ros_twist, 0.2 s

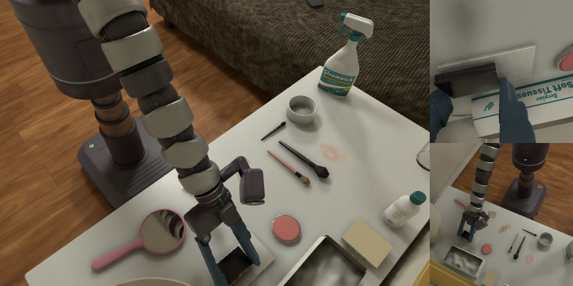R 859 -65 33, 67 3 -74, 3 100 7, 73. Camera 947 -254 745, -44 39 -81, 66 75 0

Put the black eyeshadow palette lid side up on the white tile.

twist: {linear: {x: -0.004, y: 0.014, z: -0.009}, angular: {x: 0.00, y: 0.00, z: 0.00}}
gripper: {position: 0.069}
